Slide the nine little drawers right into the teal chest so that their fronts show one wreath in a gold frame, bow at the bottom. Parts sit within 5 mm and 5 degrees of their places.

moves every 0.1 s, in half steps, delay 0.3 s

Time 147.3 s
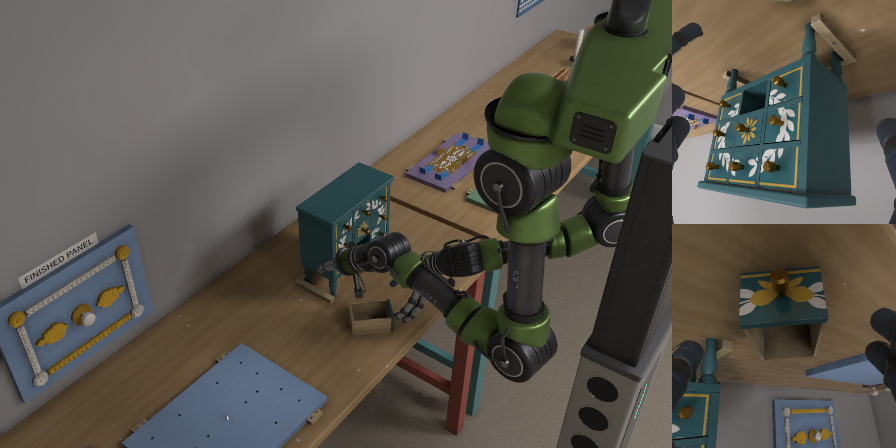C537 R537824592437578492512500401105t500439646i512561647m488560647e657757586 L506789585496574567400502493125t500572645i512429647m488429647e586757487

R482524497t500511500i500489500m500489500
R494510498t500512500i500489500m500489500
Rt500510500i500489500m500488500
Rt500500499i500495500m500500499
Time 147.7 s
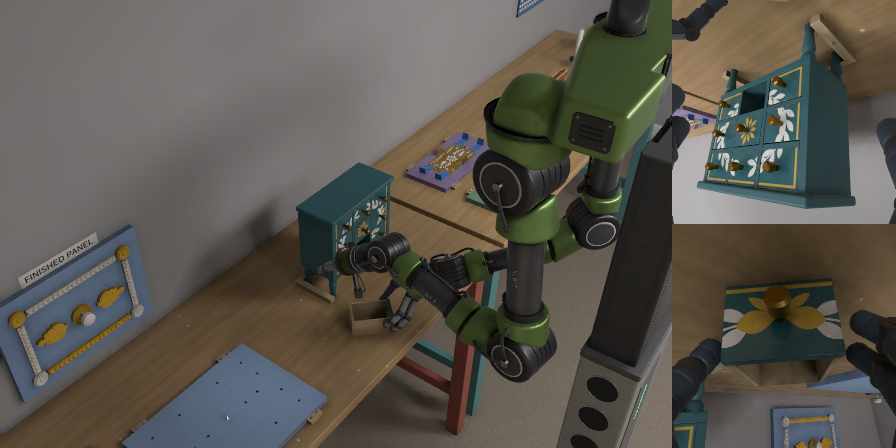C537 R530833591437577492512500401078t500453646i512549647m488548647e648758585 L506789585496574567400502493125t500572645i512429647m488429647e586757487

Rt500508499i500495499m500494499
Rt500519496i500488498m500487498
R500488500t500527494i500483497m500481497
R502468500t500525495
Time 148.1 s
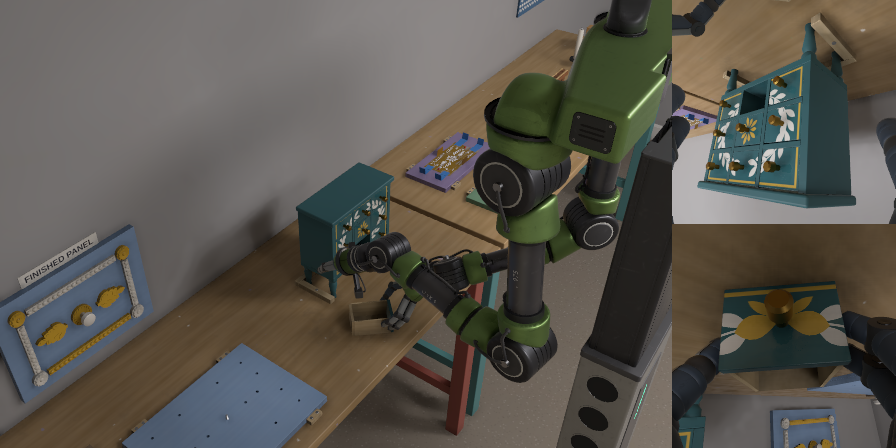C537 R529834591437577492512500401068t500457645i512542647m488542647e646758585 L506789585496574567400502493125t500572645i512429647m488429647e586757487

R502444500t500525495i500479497m500478497
R504422500500502500500
R508416508500510502500
R517428519500522502500
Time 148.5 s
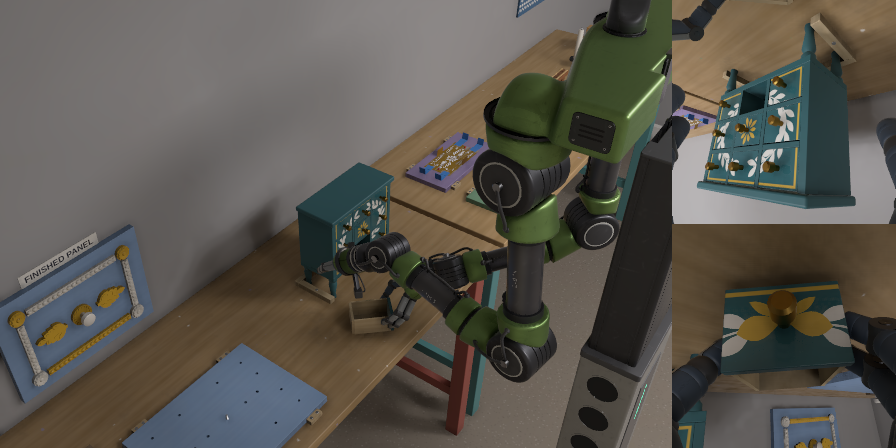C537 R529832591437578492512500401065t500460645i512542647m488542646e647758585 L506789585496574567400502493125t500572645i512429647m488429647e586757487

R523448531500534502500
R527464537500542502500
R530474541500546502500
R532480541500548502500
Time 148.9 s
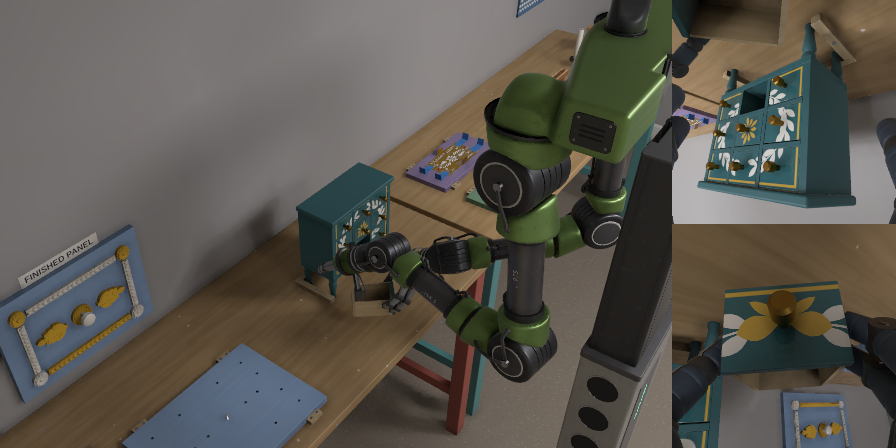C537 R531818593436577497505500400064t500460645i512542647m488542646e651757585 L506789585496574567400502493125t500572645i512429647m488429647e586757487

R533484539500548500500
R535488537500548500500
R533492539500546500500
R532496541500546500500
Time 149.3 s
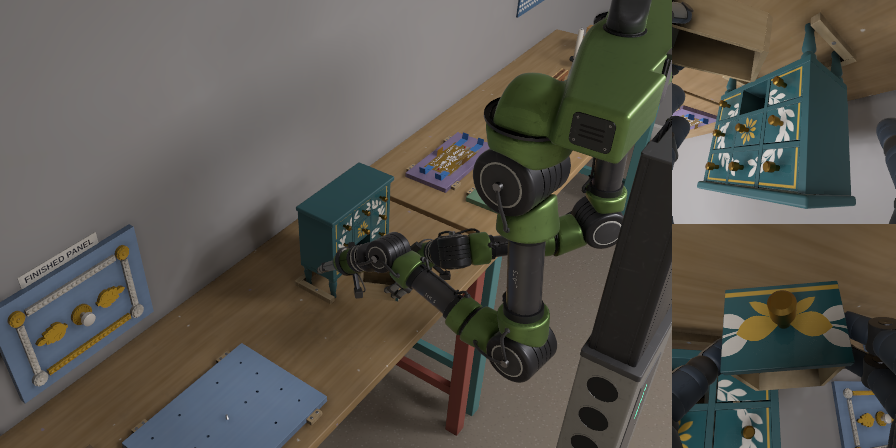C537 R535813601437577514477500403064t500460645i512542647m488542646e651757586 L506789585496574567400502493125t500572645i512429647m488429647e586757487

R524498545502544500500
R510500548502540500500
R496500546502530500500
R485498539500518500500
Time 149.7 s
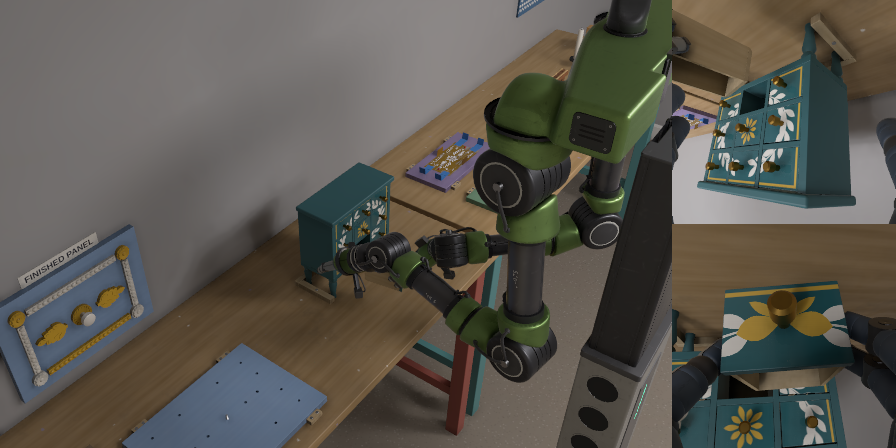C537 R541812609444577531451499413064t500460645i512542647m488542646e649758585 L506789585496574567400502493125t500572645i512429647m488429647e586757487

R485498527
R491498514
hold
hold
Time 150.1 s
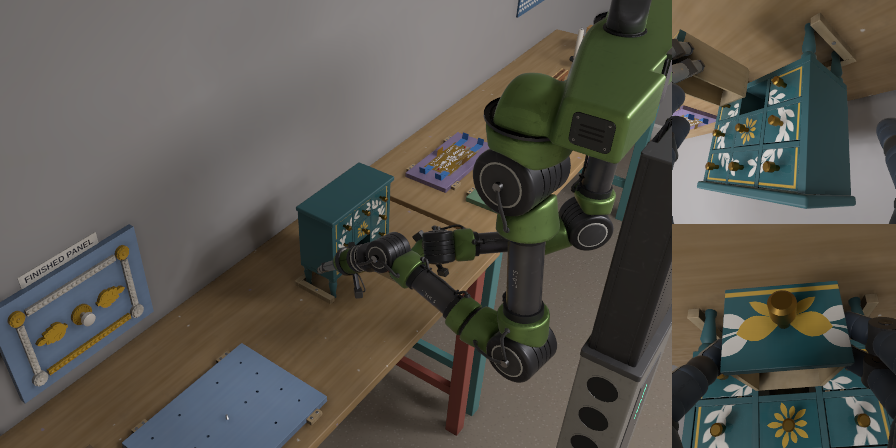C537 R540813616450577540438500422064t500460645i512542647m488542646e643758585 L506789585496574567400502493125t500572645i512429647m488429647e586757487

hold
R490500510502498502500
R481502521502496504500
R475502525
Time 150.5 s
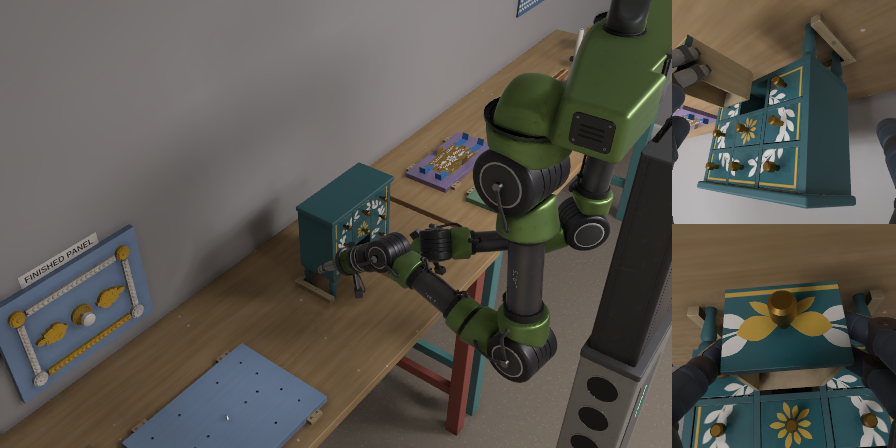C537 R539813618450577540437500422064t500460645i512542647m488542646e641758585 L506789585496574567400502493125t500572645i512429647m488429647e586757487

R475500525
R477498523
R475498523
R467498525
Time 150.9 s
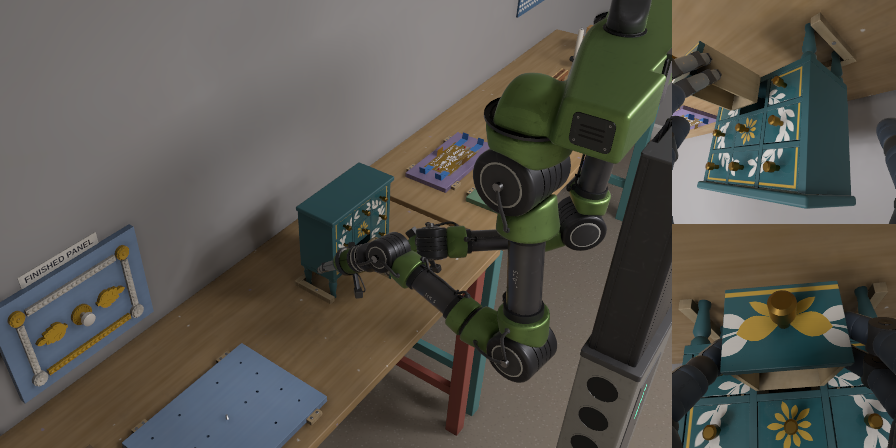C537 R536813621448576540439500421064t500460645i512542647m488542646e640758585 L506789585496574567400502493125t500572645i512429647m488429647e586757487

R461498531
R453498538
R453498540
R457498536
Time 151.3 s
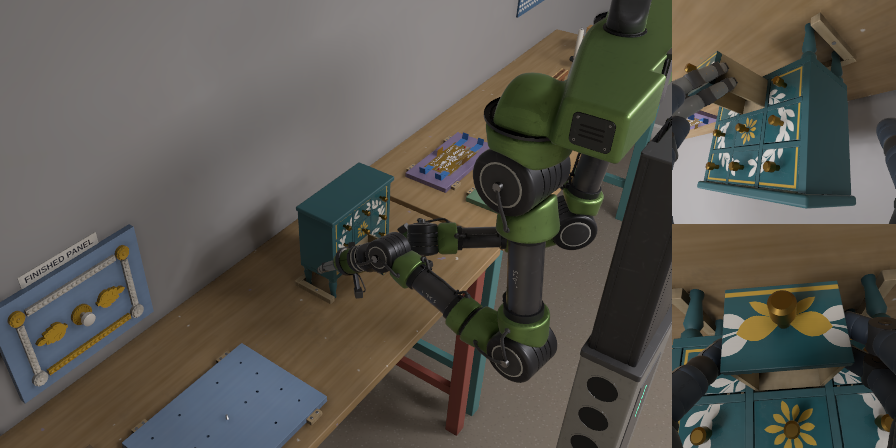C537 R531813625448576540438500421064t500460645i512542647m488542646e635757585 L506789585496574567400502493125t500572645i512429647m488429647e586757487

R467498527
R481498515 L502498498
hold
hold
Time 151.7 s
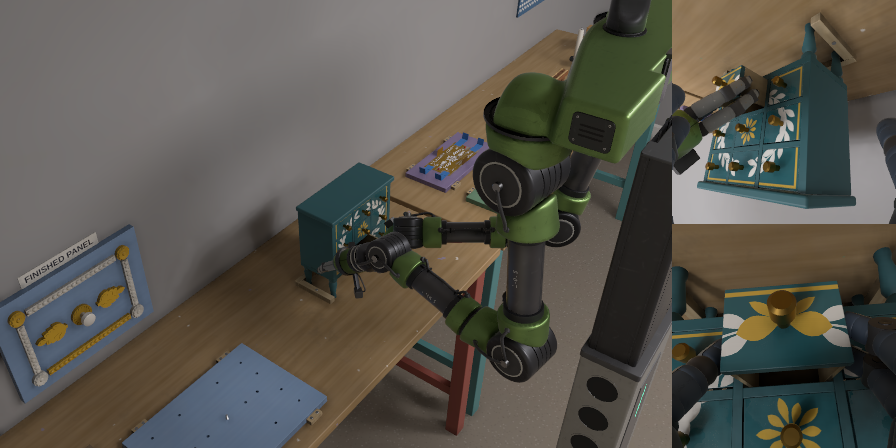C537 R522813632448576540438500421064t500460645i512542647m488541646e626756586 L506789585496574567400502493125t500572645i512429647m488429647e586757487

hold
hold
Rt500519497i500485498m500484498
R502498496t500507500i500495500m500494500
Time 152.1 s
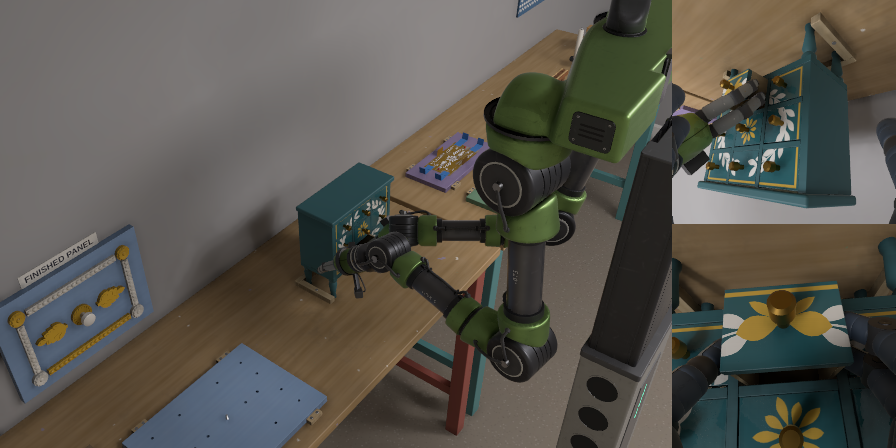C537 R521813633448576540439500421064t500460645i512542647m488541646e623756587 L506789585496574567400502493125t500572645i512429647m488429647e586757487

Rt500499500i500501500m500501500
R504498496t500498500i500502500m500502500
R504498496t500498500i500504500m500504500
R508498494t500497500i500505500m500505500
R523498481t500487500i500511500m500511500
R543500468t500485500i500510500m500511500
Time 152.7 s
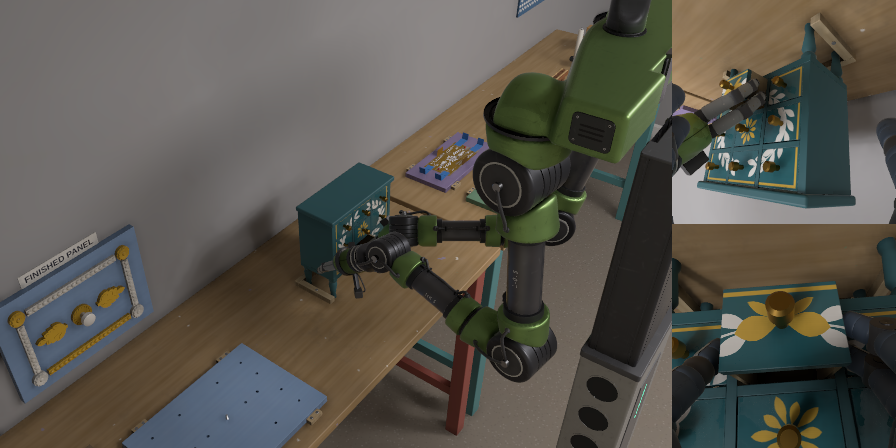C537 R521813633448575540439500421069t500457645i512543647m488543647e623756587 L506789585496574567400502493125t500572645i512429647m488429647e586757487

R567504462t500490500
R583506467500502498500
R590512487498502496500
R582516507498502494500i500501500
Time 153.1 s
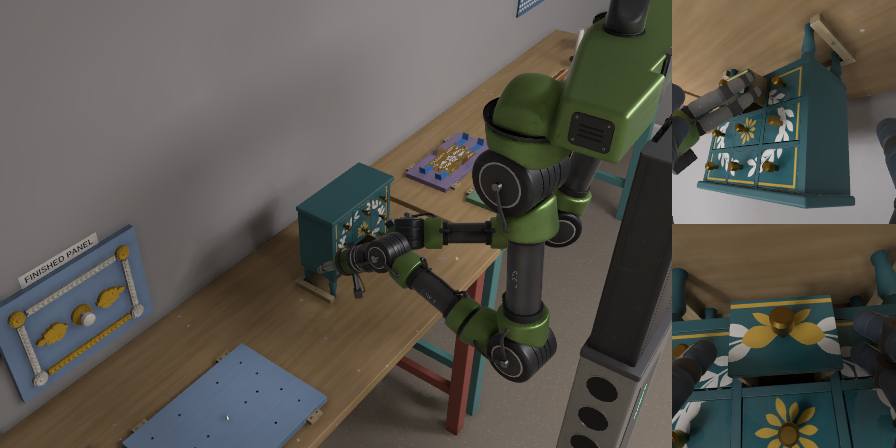C537 R525813629448575540439500421092t500444645i512554647m488554647e627756586 L506789584496574567400502493125t500572645i512429647m488429647e586757487

R559516530
R532514541
R502508544
R481504541
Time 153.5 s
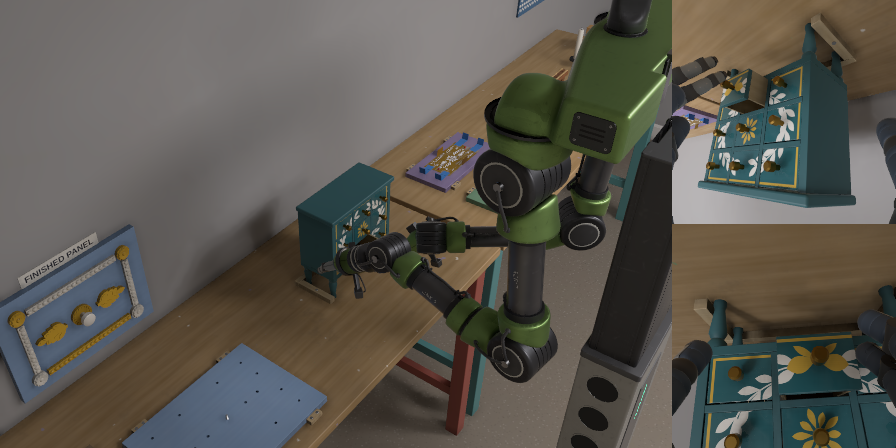C537 R539815628450577540438500422096t500443645i512555647m488556647e640758585 L506789584496574567400502493125t500572645i512429647m488429647e586757487

R467500535
R461498533
R465498529
R469498527
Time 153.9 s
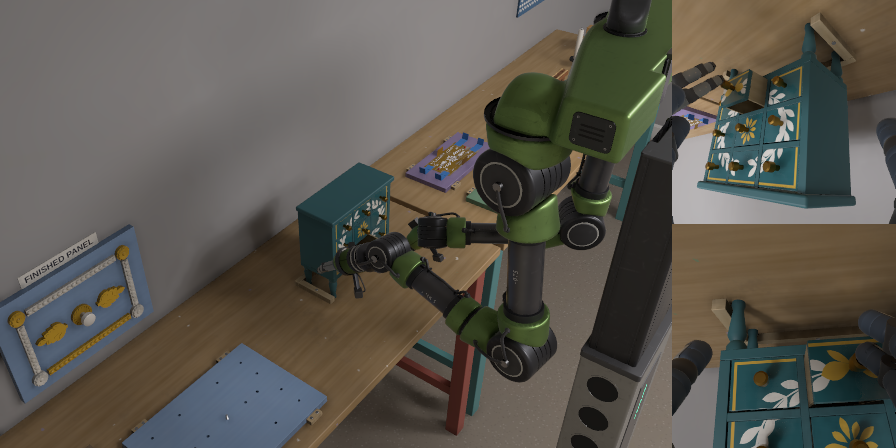C537 R539817635451577540438501422096t500443645i512556647m488556647e640758585 L506789585496574567400502493125t500572645i512429647m488429647e586757487

R481498517
R492498508
hold
hold
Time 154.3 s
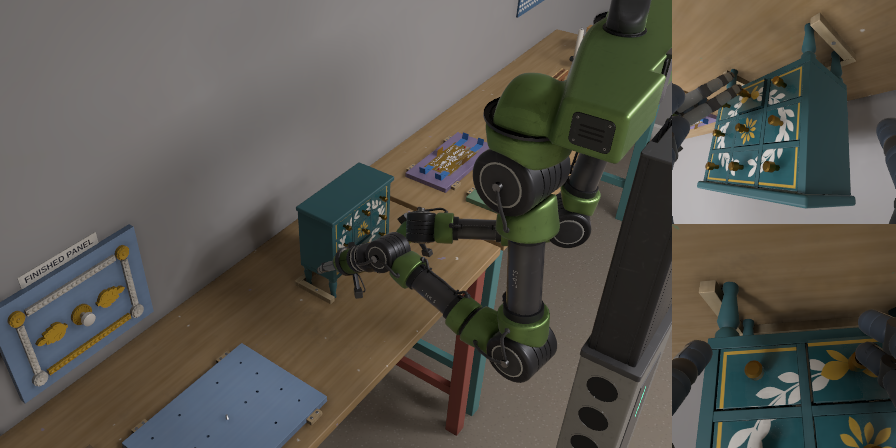C537 R534817640451577540438501422096t500443645i512556647m488556647e633757587 L506789584496574567400502493125t500572645i512429647m488429647e586757487

hold
hold
R523496481t500496500i500504500m500504500
R545492460t500488500i500513500m500513500
R566480434i500513500m500513500
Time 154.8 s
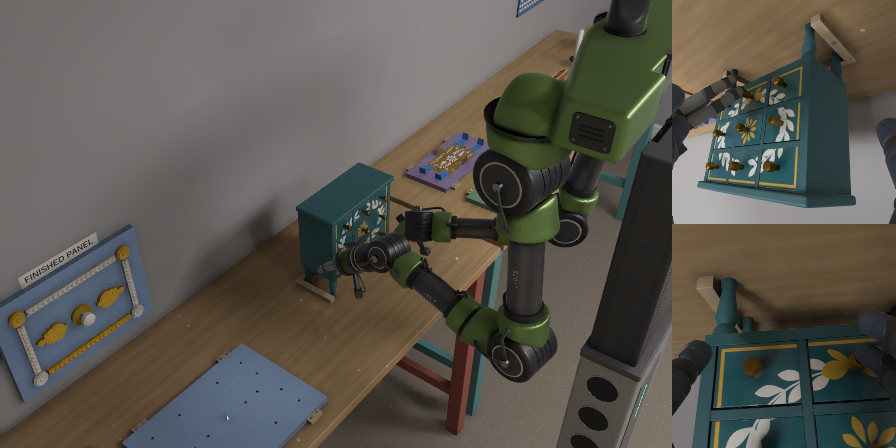C537 R532817641451577540438501422096t500443645i512556647m488556647e632757587 L506789584496574567400502493125t500572645i512429647m488429647e586757487

R573466415500500502500t500491500
R575452405498500502500i500504500
R572444401i500501500m500501500
R568438399
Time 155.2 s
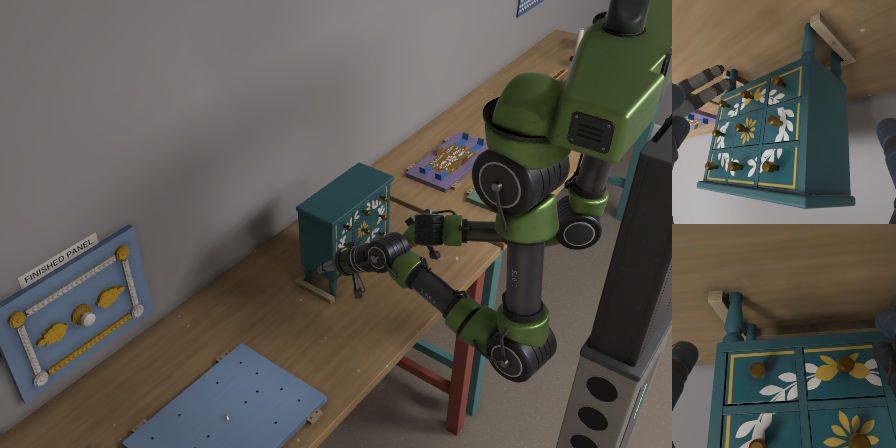C537 R538816636451577540438501422116t500433645i512566647m488567647e639758585 L506789585496574567400502493125t500572645i512429647m488429647e586757487

R566438400
R561440406
R555448416
R544458436
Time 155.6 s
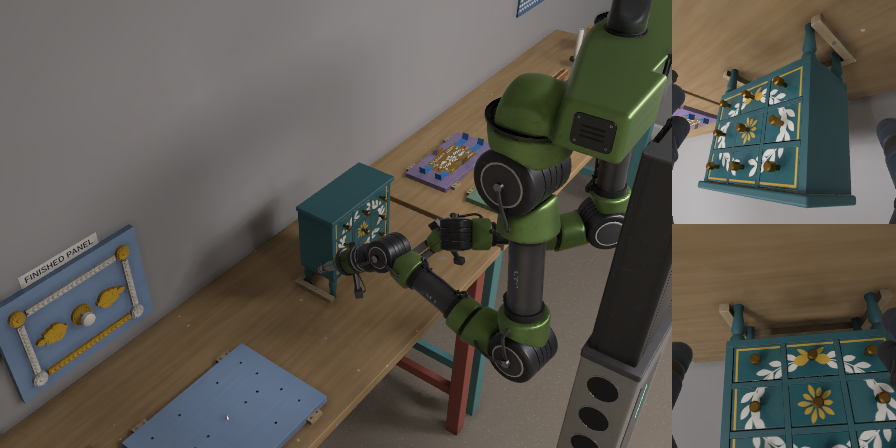C537 R552805617450577540438500422124t500429645i512570647m488570647e653757585 L506789584496574567400502493125t500572645i512429647m488429647e586757487

R532470455502500498500
R517482473
R508492488
hold
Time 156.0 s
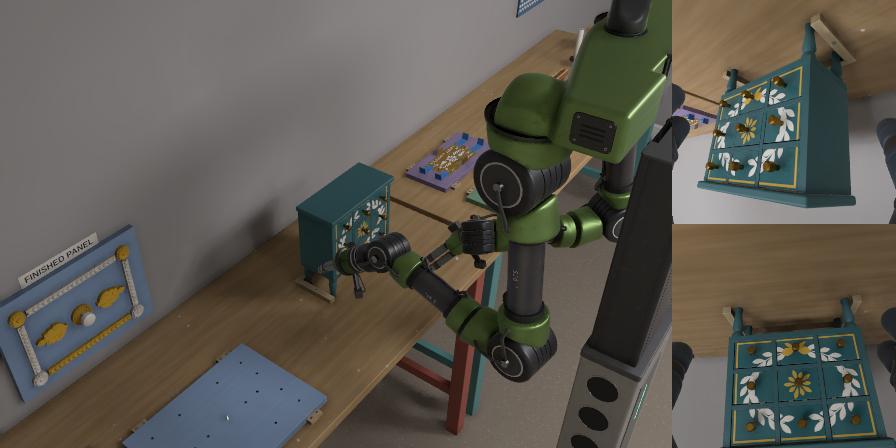C537 R561797605450577540438500422124t500429645i512570647m488570647e661756589 L506789585496574567400502493125t500572645i512429647m488429647e586757487

hold
hold
hold
hold
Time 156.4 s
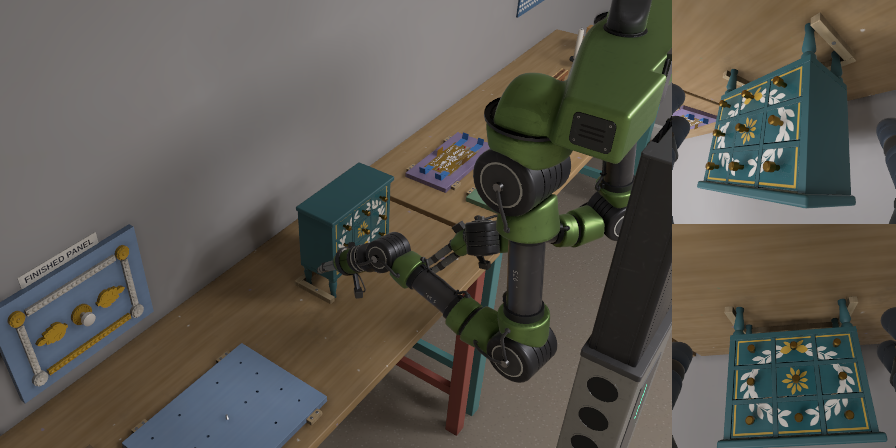C537 R563795602451577540437501422124t500429645i512570647m488570647e661756590 L506789585496574567400502493125t500572645i512429647m488429647e586757487

hold
hold
hold
hold
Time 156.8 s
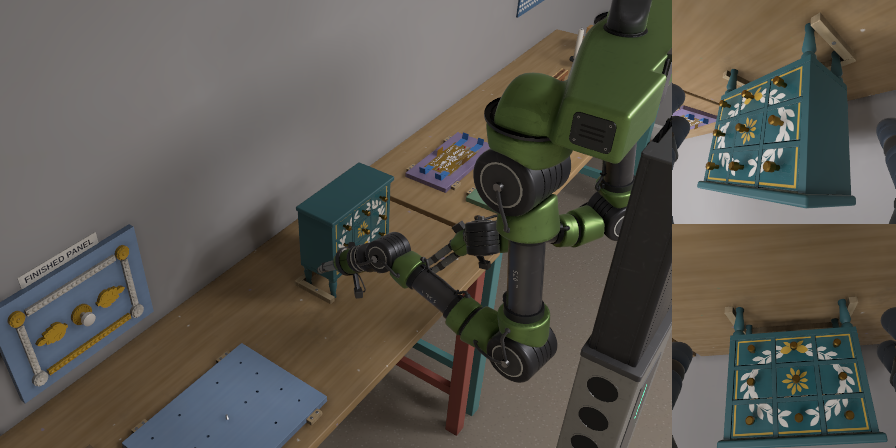C537 R563795602451577540438501422124t500429645i512570647m488570647e661756590 L506789585496574567400502493125t500572645i512429647m488429647e586757487

hold
hold
hold
hold
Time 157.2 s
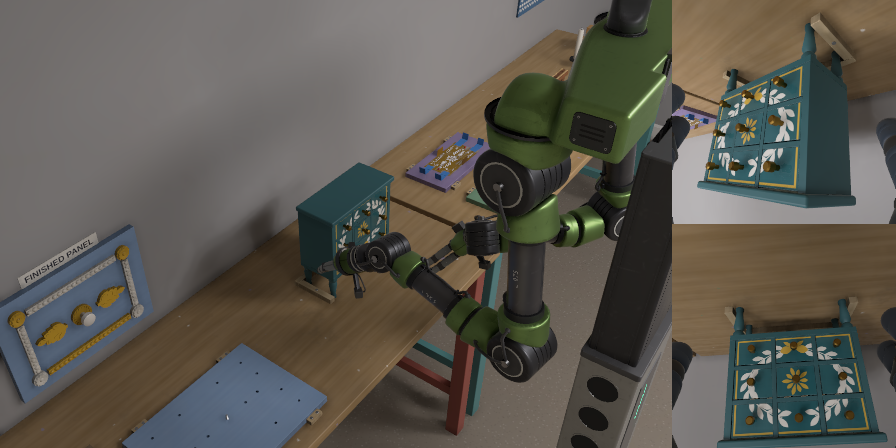C537 R563795602451577540438501422124t500429645i512570647m488570647e661756590 L506789585496574567400502493125t500572645i512429647m488429647e586757487

done
